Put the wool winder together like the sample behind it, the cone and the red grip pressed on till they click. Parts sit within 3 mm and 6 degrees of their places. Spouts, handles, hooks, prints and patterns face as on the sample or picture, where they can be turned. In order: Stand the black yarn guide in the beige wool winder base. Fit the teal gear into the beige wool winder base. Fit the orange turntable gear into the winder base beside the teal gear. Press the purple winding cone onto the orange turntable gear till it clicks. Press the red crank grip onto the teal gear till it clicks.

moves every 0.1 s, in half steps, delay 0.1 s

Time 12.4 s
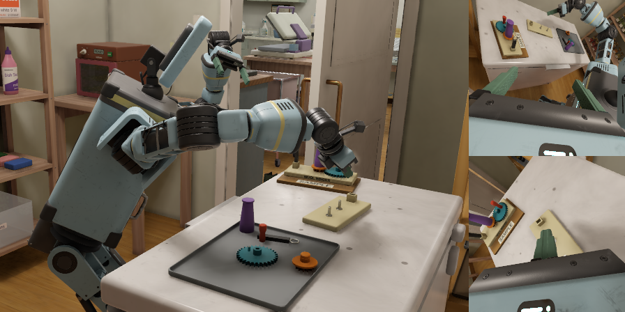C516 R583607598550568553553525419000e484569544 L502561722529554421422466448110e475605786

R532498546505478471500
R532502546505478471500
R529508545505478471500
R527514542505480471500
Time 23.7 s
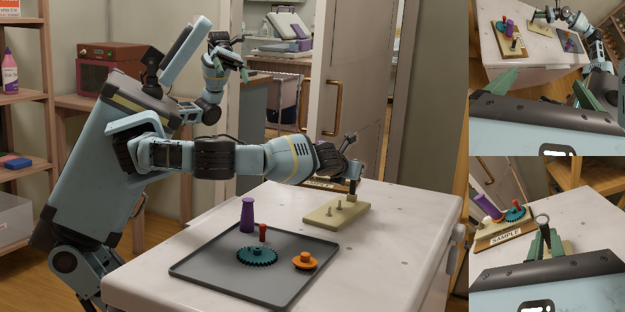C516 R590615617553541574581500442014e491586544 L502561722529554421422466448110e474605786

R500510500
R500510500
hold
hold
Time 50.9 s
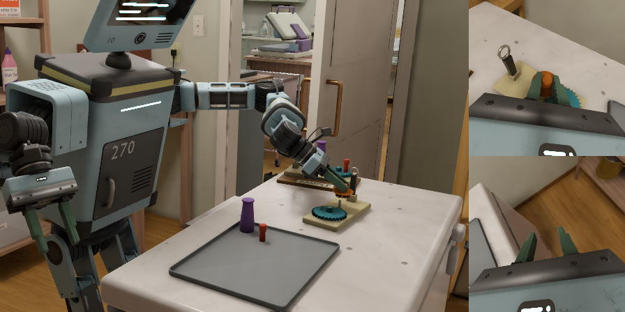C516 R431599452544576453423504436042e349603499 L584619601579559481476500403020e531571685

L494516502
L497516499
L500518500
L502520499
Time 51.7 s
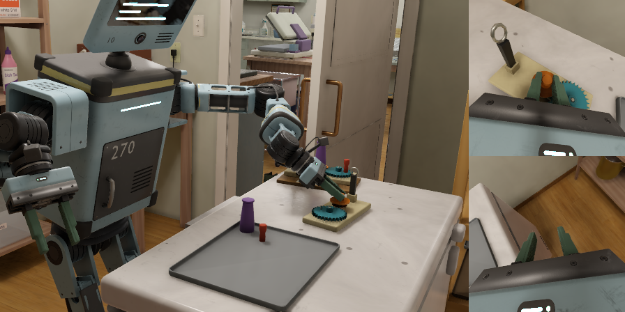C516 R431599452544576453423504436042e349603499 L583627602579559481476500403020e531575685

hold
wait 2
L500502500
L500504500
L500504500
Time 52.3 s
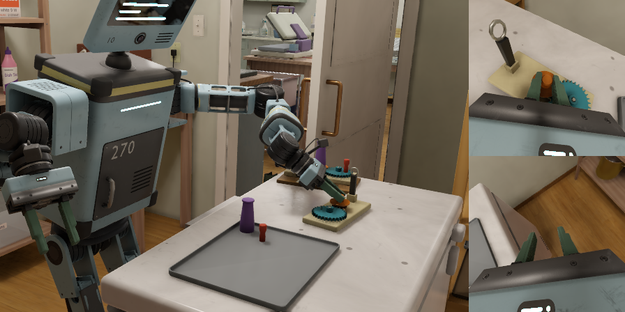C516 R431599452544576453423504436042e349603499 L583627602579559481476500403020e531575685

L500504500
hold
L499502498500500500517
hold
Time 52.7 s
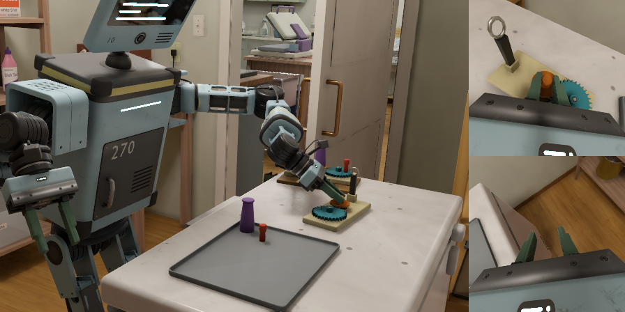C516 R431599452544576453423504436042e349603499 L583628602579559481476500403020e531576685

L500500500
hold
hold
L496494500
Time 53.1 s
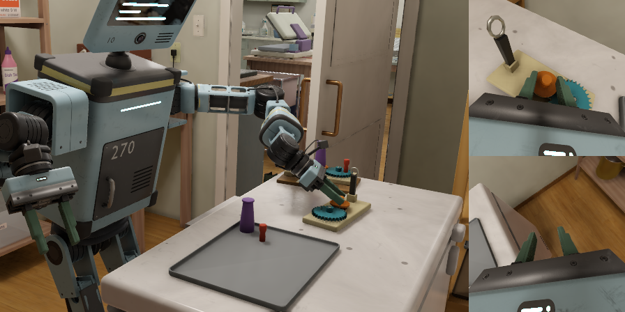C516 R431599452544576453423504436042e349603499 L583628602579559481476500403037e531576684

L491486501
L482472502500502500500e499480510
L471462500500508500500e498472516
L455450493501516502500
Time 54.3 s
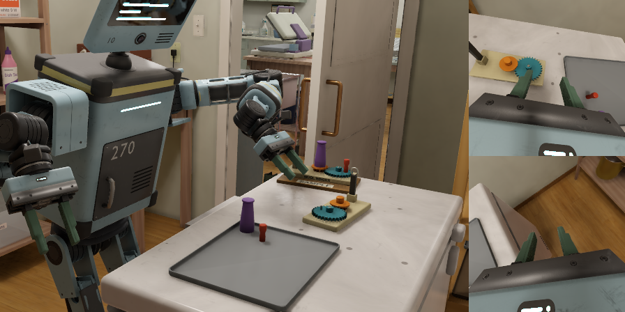C516 R431599452544576453423504436042e349603499 L547607587561562450437501423055e530563688

L406496451501534502500e501492468
L404510457501534502500e502500466
L407520463501532502500
L418526472501528502500
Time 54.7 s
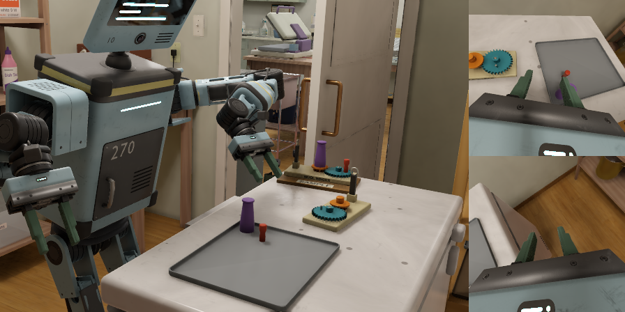C516 R431599452544576453423504436042e349603499 L525608576545563437418501443055e530562679

L433530481502524503500
L456526490499518503500
L473522496499510503500
L487512499500506500500
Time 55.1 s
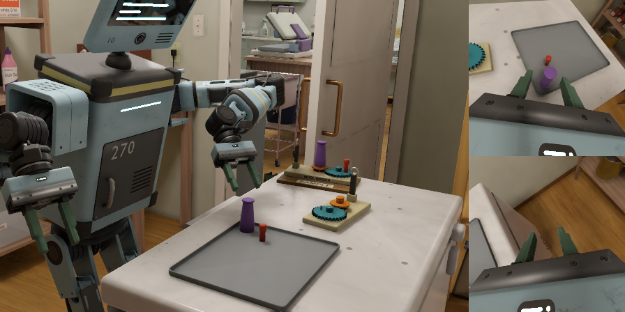C516 R431599452544576453423504436042e349603499 L514614573535564432411500454055e531566676

L496504500500502500500
hold
hold
hold
L502504496
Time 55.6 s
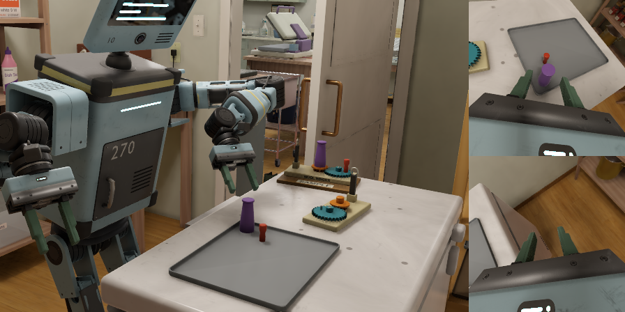C516 R431599452544576453423504436042e349603499 L514614573534564431411500455055e531566676

L503510493e499498491
L504518488
L505522482
L507530481
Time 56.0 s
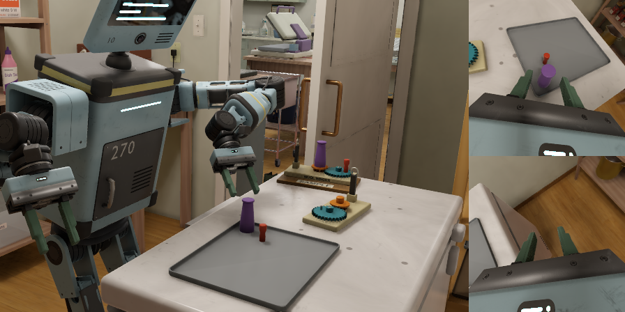C516 R431599452544576453423504436042e349603499 L514618571534564431411500455055e531568674

L507530481
L505530482
L506526484
L507520488
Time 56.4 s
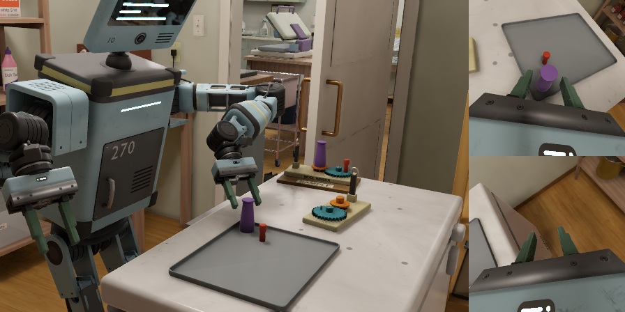C516 R431599452544576453423504436042e349603499 L516624567534564432411500455055e531572670

L505514492
L501510494
L502506496
hold
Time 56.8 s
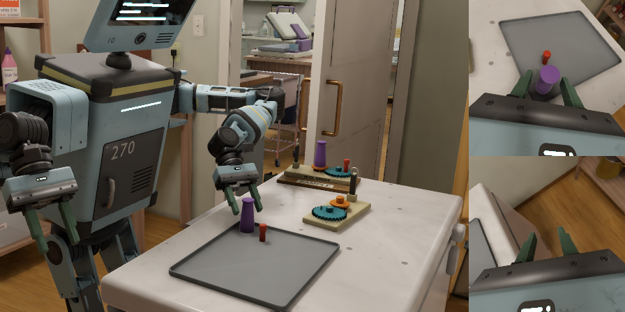C516 R431599452544576453423504436042e349603499 L517627565534564432410500455055e531574669

L500500500
L500500500500500500460
L500500500500500500460
L500500500500500500460
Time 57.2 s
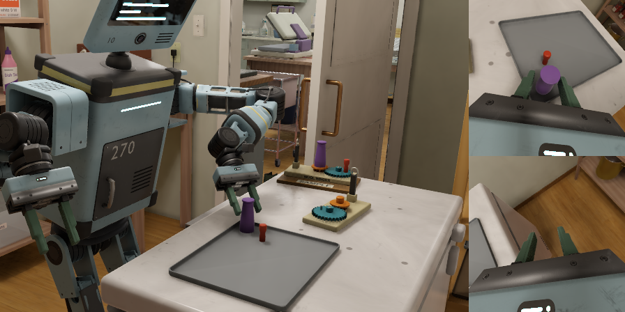C516 R431599452544576453423504436042e349603499 L517627565534564431410500455033e531574669

L500500500500500500467
hold
L503494501e500488500
L509486503500498500500
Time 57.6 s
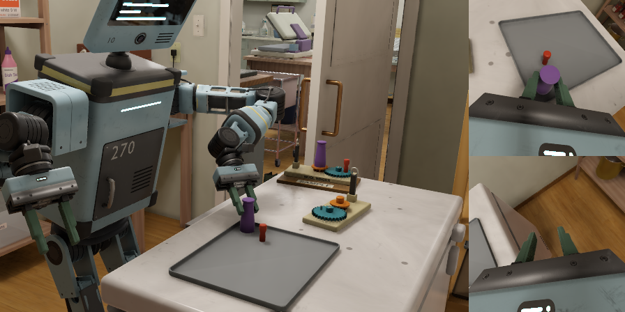C516 R431599452544576453423504436042e349603499 L517626565534564431411500455031e531574669

L527474509500492500500
L546468516500486500500
L567464526500482500500
L583464537500476500500e500472540
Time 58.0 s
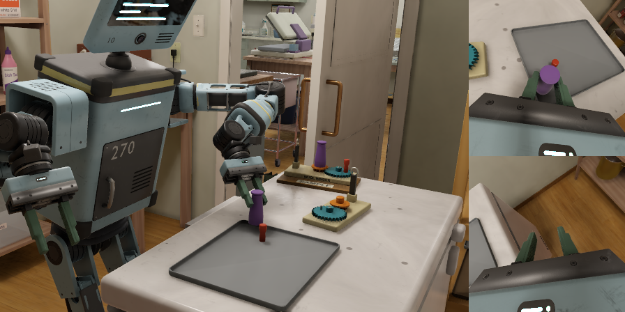C516 R431599452544576453423504436042e349603499 L526620569540564435415500447031e531570674

L594466546502472499500e498472544
L599470550502472499500e498478544
L600472552500472500500e497484543
L600476552501470502500e497488535
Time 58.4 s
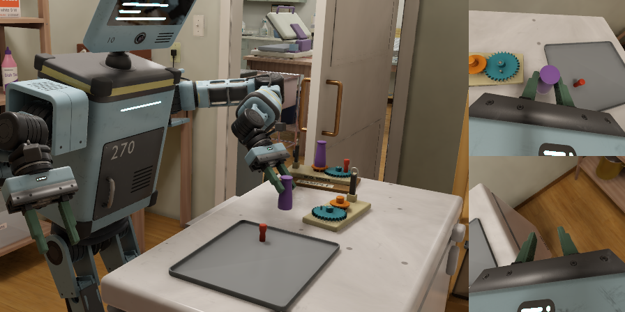C516 R431599452544576453423504436042e349603499 L544614578551564443426500433031e531565681

L604472550500470500500e495488529
L602482548502472499500e496494524
L602486548502472499500e497498518
L601490549500472500500e498498511
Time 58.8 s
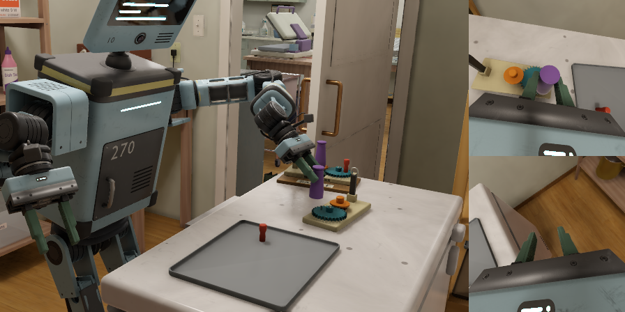C516 R431599452544576453423504436042e349603499 L569608590563565457444500417031e530563689

L590498544500474500500
L573504536502478499500
L551510524502484499500
L533508514499490498500
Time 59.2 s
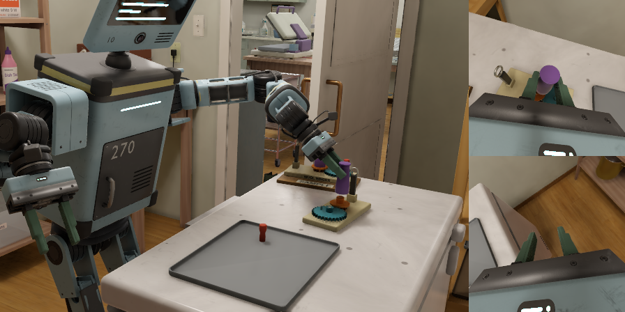C516 R431599452544576453423504436042e349602499 L585609599569565468458501409031e530564689

L514506507499494498500
hold
L500500500
hold
hold
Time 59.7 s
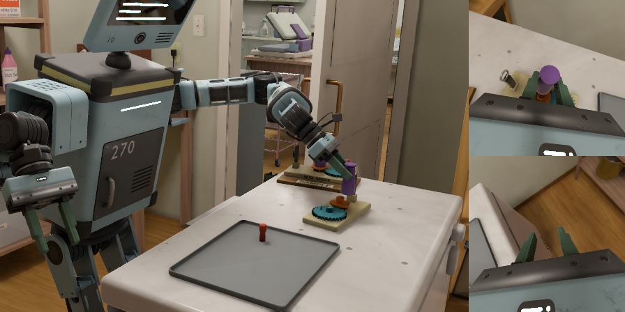C516 R431599452544576453423504436042e349602499 L587609600571564470460501408031e530565689

hold
L494500502
L488502503
L484504505498500501500
L484506505
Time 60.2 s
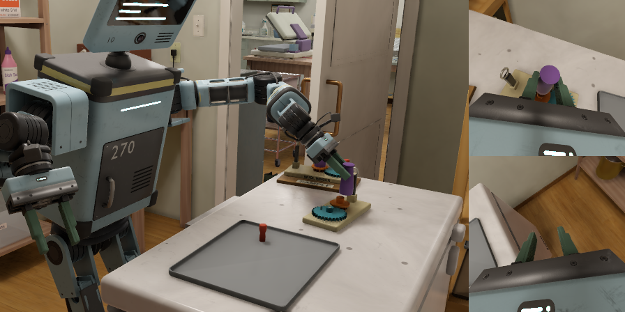C516 R431599452544576453423504436042e349602499 L585610600571564470460500408031e530565690

L487508506
L488512503
L494514502
L498516501
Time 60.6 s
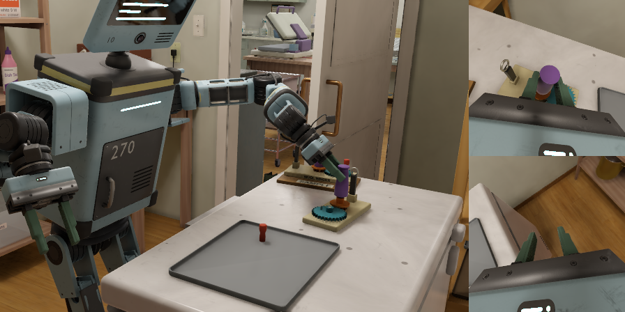C516 R431599452544576453423504436042e349602499 L582612601570564469460500408031e530566691

L500518500
L500518500e502500499
L499516498
L499514498
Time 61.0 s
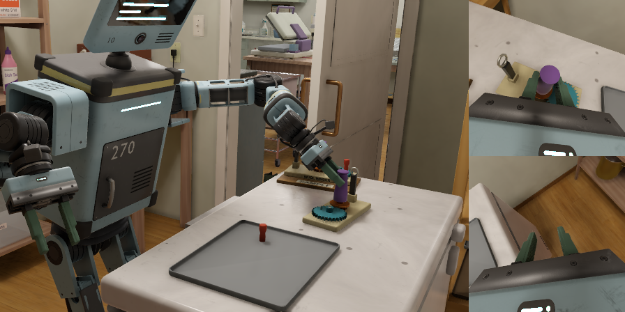C516 R431599452544576453423504436042e349603499 L583616601570564470460500408031e530567691

L499508498
L500508500
hold
L500504500499502503500
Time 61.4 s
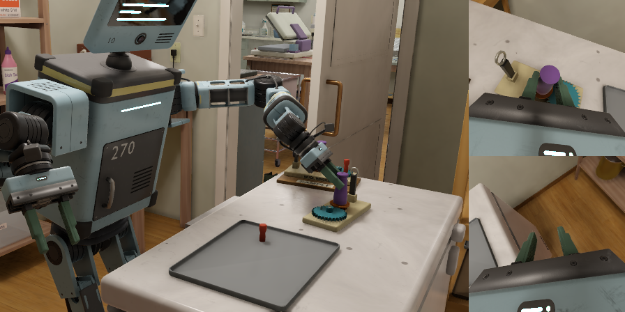C516 R431599452544576452423504436042e349603499 L582617601571564470460500408031e530568691

hold
L499504498
hold
L499506498
L499512498501500502500
L499520498500500504500
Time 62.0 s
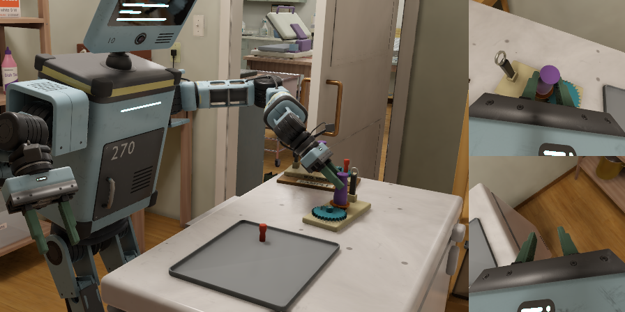C516 R431599452544576453423504436042e349603499 L583617601570564469460500408031e530568691

L499530498502500506500
L499540498504500509500
L499548498505500511500
L499554498
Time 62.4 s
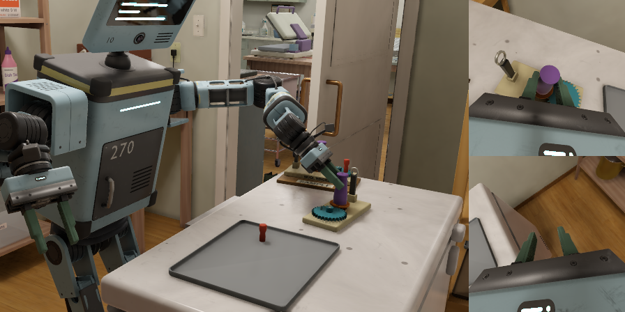C516 R431599452544576453423504436042e349603499 L583617601570564469460500408031e530568691

L499558498
hold
L499558498504502514500
hold
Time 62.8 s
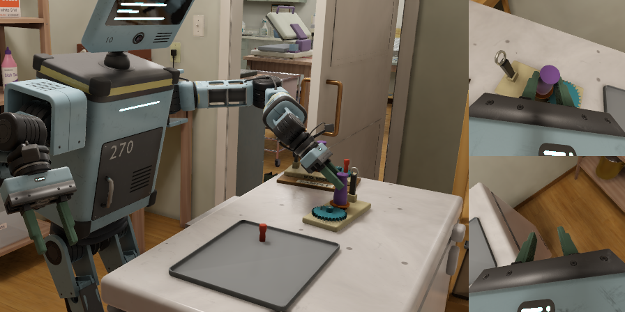C516 R431599452544576453423504436042e349603499 L582617601571564470460500408031e530569690

hold
L499552498503500512500
L499546498
L499536498503502508500
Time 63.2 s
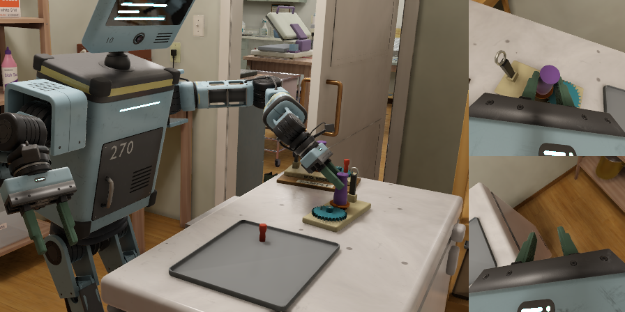C516 R431599452544576453423504436042e349603499 L583617601570564470460500408031e530569690

L499524498502502506500
L499514498500502504500
L499504498499500503500
L499496498e497488499
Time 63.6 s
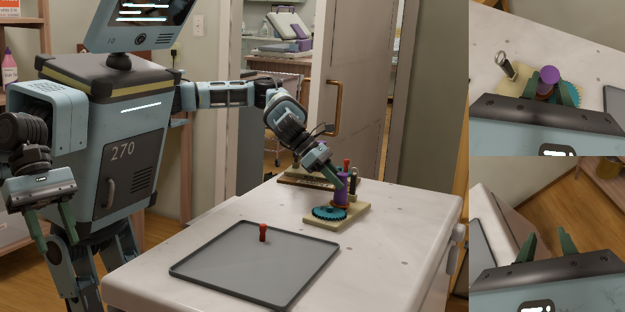C516 R431599452544576452423504436042e349603499 L582617601570564469460500408031e530569691

L499490498
L499488498
L499496498
hold
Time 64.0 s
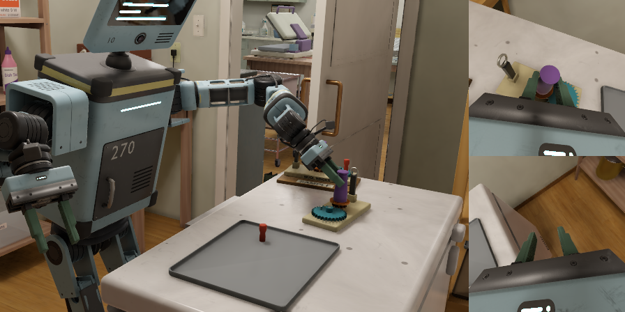C516 R431598452544576452423504436042e349603499 L582615601570565469460500408031e530567691

L500500500
hold
hold
hold
hold
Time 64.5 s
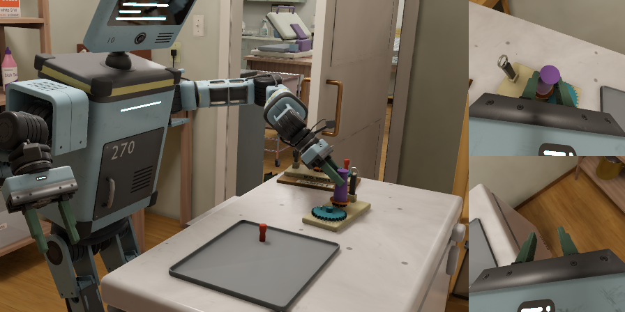C516 R431598452544576452423504436042e349602499 L582615601570565469460499408031e530567691

hold
L500506500
L500508500
hold
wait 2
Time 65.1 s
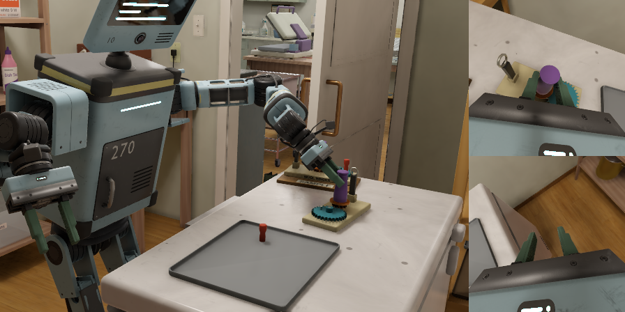C516 R431599452544576452423504436042e349603499 L582616601570565469460499408031e530567691

L500506500
L500510500
L500512500
L500512500
hold
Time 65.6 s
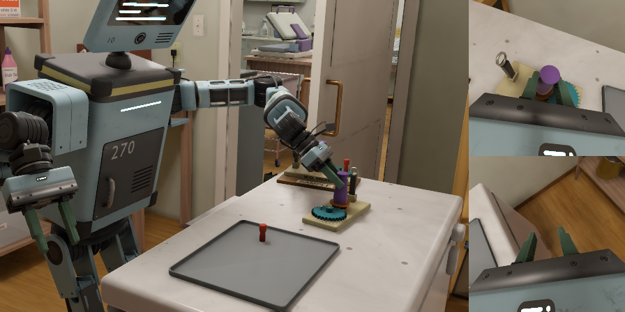C516 R431599452544576452423504436042e349603499 L582617601570565469460499408031e530568691

L500504500500500500518
hold
L500504500
hold
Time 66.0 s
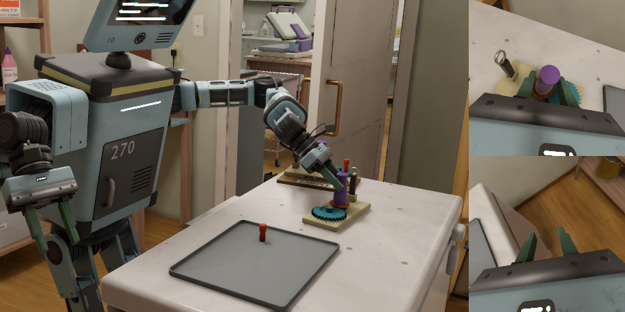C516 R431599452544576453423504436042e349603499 L582618601570565469460500408049e530568691

hold
L497494502
L493488504
L485476507
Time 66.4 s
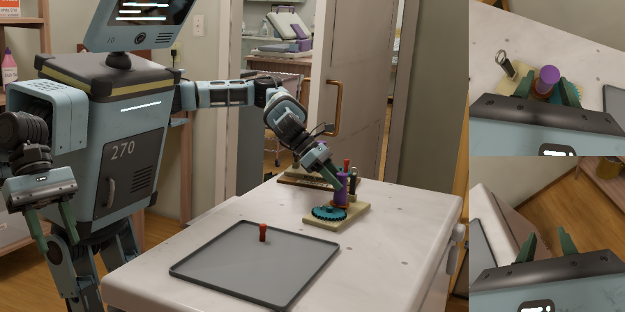C516 R431599452544576453423504436042e349603499 L582617601570565469460500408049e530568691

L478466507
L464456504
L451452498e496470505
L436456486500502500500
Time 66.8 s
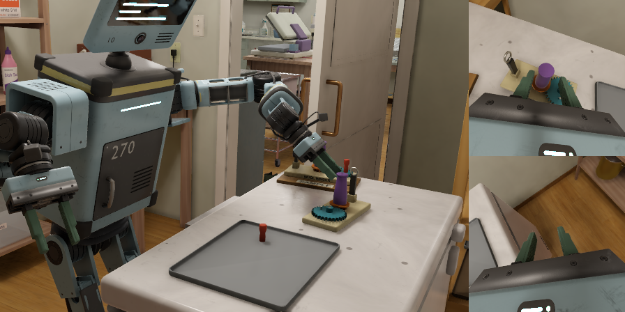C516 R431599452544576452423504436042e349603499 L576609602570565469460499408049e529565694

L425466472502504499494
L419478459500508500500
L417492449500512500500e503486457
L417504442500518500500e504490450
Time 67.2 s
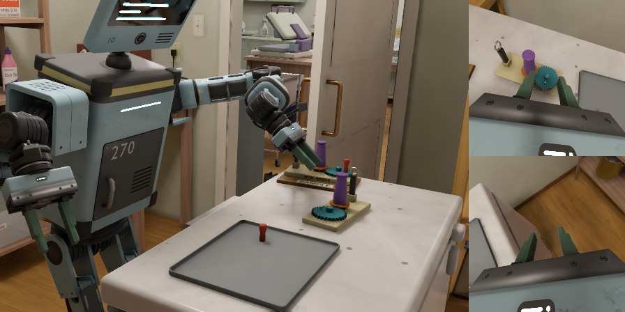C516 R431599452544576453423504436042e349603499 L557603594568564465455500411043e529559688

L418510436500522500500e504496450
L421518432500524500500e502504444
L424522430498524501500e501508440
L426532429499524503500e501516440
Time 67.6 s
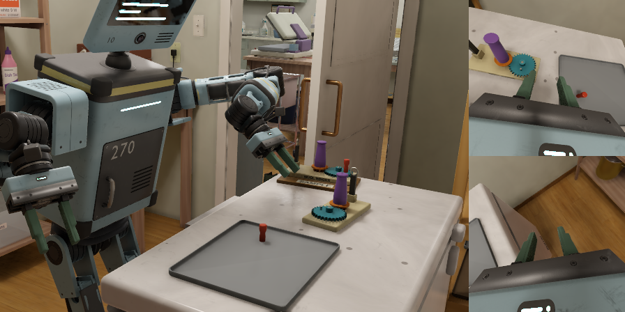C516 R431598452544576452423504436042e349602499 L542605581563564456442500418043e530559679

L428538430501526502500e500522438
L436538430499526498500e495524441
L447552432498524501500e495532444
L460550438498522501500e494532454
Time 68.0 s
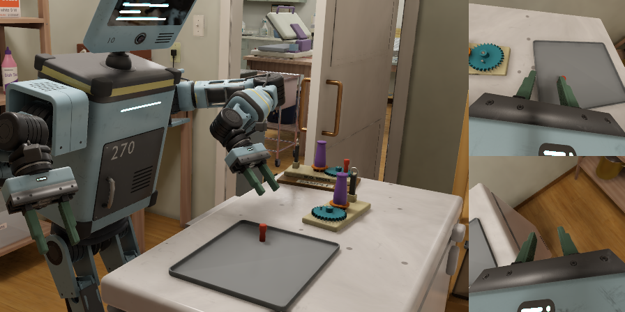C516 R431598452544576452423504436042e349602499 L527615564552564444427500432043e529565662

L472550449500520500500e495532463
L483534463500514500500
L493526478500508500500
L498512489
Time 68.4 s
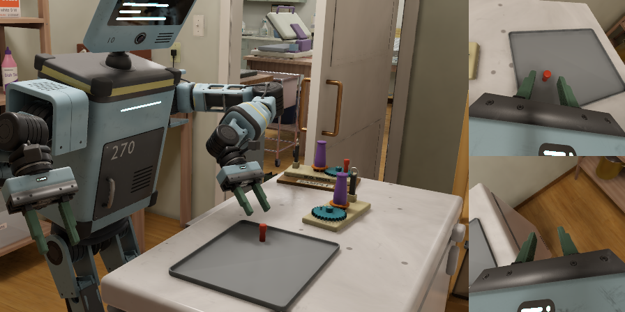C516 R431599452544576453423504436042e349603499 L523623556546565439420500440043e528569657

L499504498498502501500
L500500500
hold
hold
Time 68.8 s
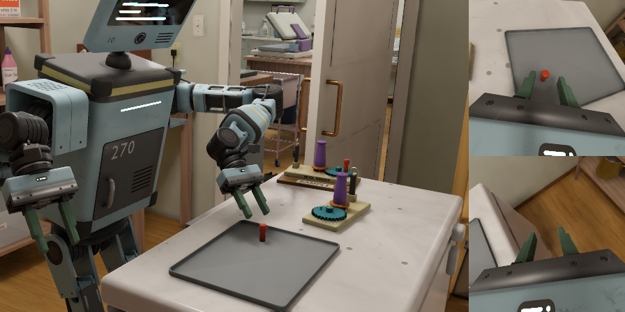C516 R431599452544576453423504436042e349603499 L523624555545564438419499441043e528571656

hold
hold
hold
L500496500
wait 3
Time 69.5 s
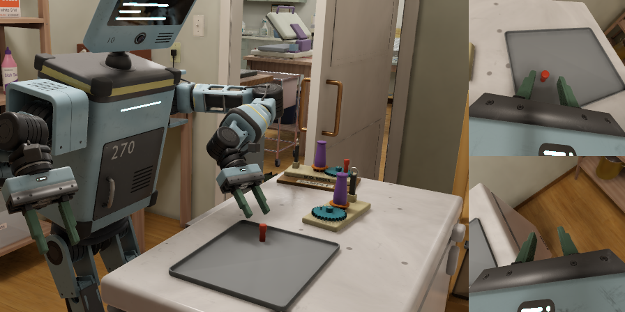C516 R431599452544576453423504436042e349603499 L523623555545564438419499441043e528570656

L503504498
L507508496
L509516492502500499500
L509522487
L510526486
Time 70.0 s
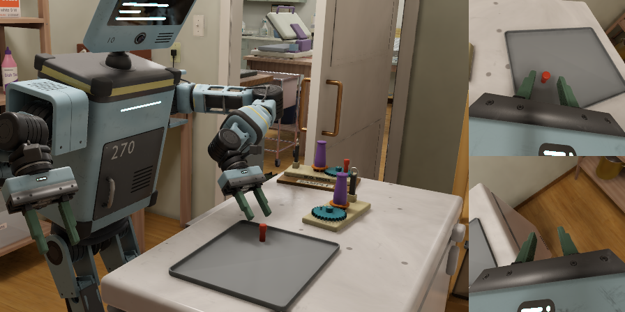C516 R431599452544576453423504436042e349603499 L524626554545564438419500441043e528572655

L510528486
L509524487
L506518491
L504510495e498500494
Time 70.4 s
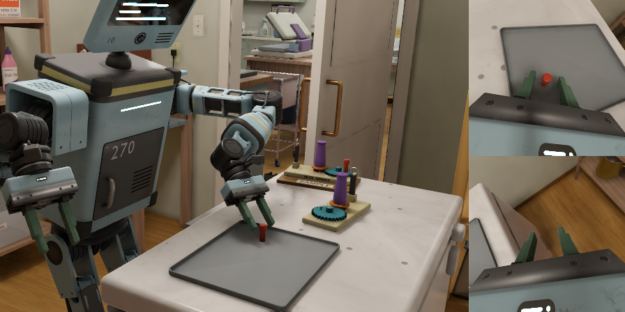C516 R431599452544576453423504436042e349603499 L526631551545565438419500441043e527575653

L502506496
hold
hold
L500500500500500500460
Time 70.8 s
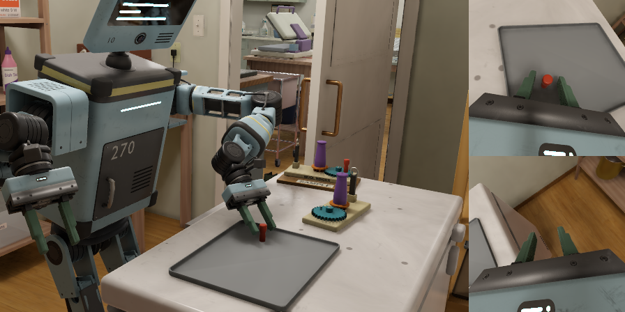C516 R431599452544576453423504436042e349603499 L527632550545564438419500441043e527576653

L500500500500500500460
L500500500500500500460
hold
hold
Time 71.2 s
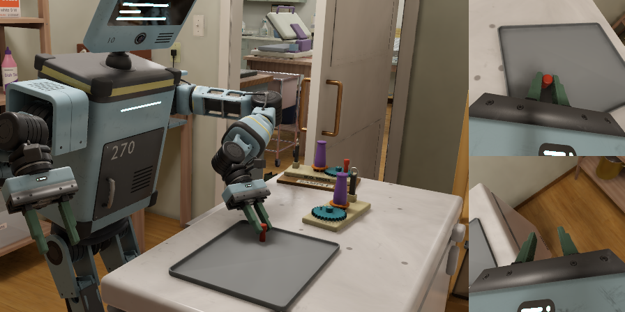C516 R431599452544576453423504436042e349603499 L527632550545564438419500441018e527576653

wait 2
L502494503500498500500
L507484507500496500500
L518474517500492500500
L533468529500486500500
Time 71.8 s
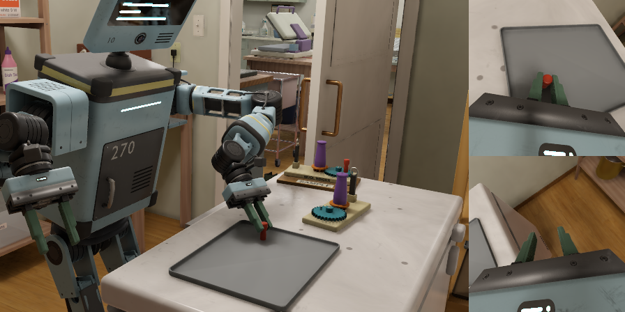C516 R431599452544576453423504436042e349603499 L528631551546564439420500440016e527575653

L553464545500478500500e509474532
L566462558500472500500e509470540
L575466568502468499500e508476545
L578470573502466499500e507482548
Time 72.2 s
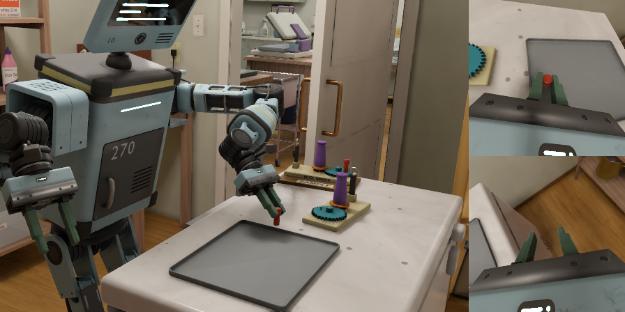C516 R431599452544576453423504436042e349603499 L537623560555564446430500429016e529570660

L581476574500464500500e506486546
L581478574500464500500e505488544
L581482574500466500500e503490541
L578490573502466499500e502494537
